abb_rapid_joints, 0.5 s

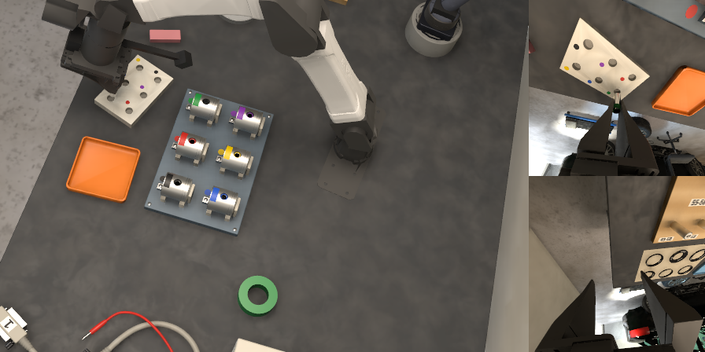R joints -10 -6 109 56 75 -24, 352 -325 127, 37 19 -91, -30 95 8, 75. L joints -14 32 78 56 91 0, 473 403 54, 23 7 -97, -25 97 1, 11. Camera 129 1020 1205, 4 -44 -89, -92 -37 14
T_ROB_R: MoveAbsJ [-10.0,-5.7,109.1,56.4,75.2,-24.2], vmax, fine, tool0;
T_ROB_R: g_MoveTo 75.0;
T_ROB_L: MoveAbsJ [-13.7,31.9,78.0,56.3,90.7,0.4], vmax, fine, tool0;
T_ROB_L: g_MoveTo 10.9;

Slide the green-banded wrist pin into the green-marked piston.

T_ROB_L: MoveAbsJ [-13.1,15.4,91.3,64.0,90.1,-2.8], vmax, fine, tool0;
T_ROB_L: g_MoveTo 0.9;
